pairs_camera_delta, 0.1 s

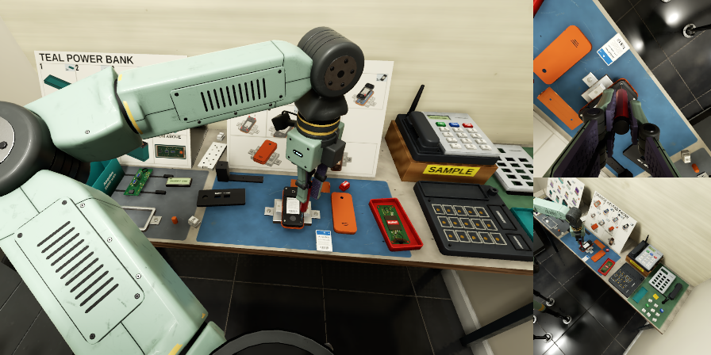R 77 26 506, 0 70 71, -69 51 -50, 13. Base. Head 4 45. Camera 1321, 0 -70 -71

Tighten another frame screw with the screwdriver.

position x=-1 y=+2 z=+2 rotation rx=+0.0 ry=+18.0 rz=+18.1 grip=-13 | base forward=+0 left=+0 turn_left=+0.0
